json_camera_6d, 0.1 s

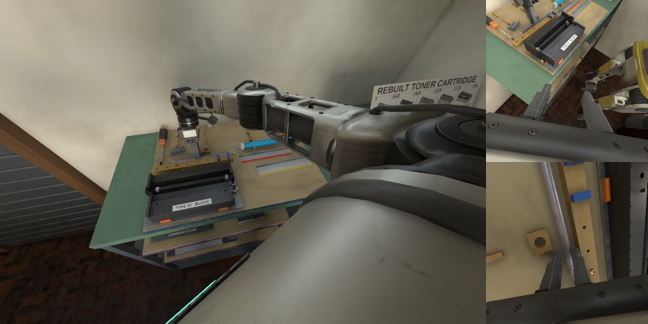R -176 -28 627, 7 85 52, 20 50 -84, 17. L -370 152 217, 56 11 82, 60 62 -50, 50. Base. Head -38 51. Camera 498, 0 -63 -78
{"right": {"position": [-0.176, -0.028, 0.627], "rotation": [0.977, -0.167, 0.134, 0.201, 0.500, -0.843], "gripper": 0.017}, "left": {"position": [-0.370, 0.152, 0.217], "rotation": [0.563, -0.775, -0.287, 0.604, 0.623, -0.497], "gripper": 0.050}, "base": [0.000, 0.000, 0.000], "head": [-0.656, 0.894]}

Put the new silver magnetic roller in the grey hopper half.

{"right": {"position": [-0.176, -0.027, 0.627], "rotation": [0.977, -0.166, 0.134, 0.201, 0.500, -0.843], "gripper": 0.000}, "left": {"position": [-0.370, 0.152, 0.217], "rotation": [0.563, -0.775, -0.287, 0.604, 0.623, -0.497], "gripper": 0.050}, "base": [0.000, 0.000, 0.000], "head": [-0.655, 0.894]}
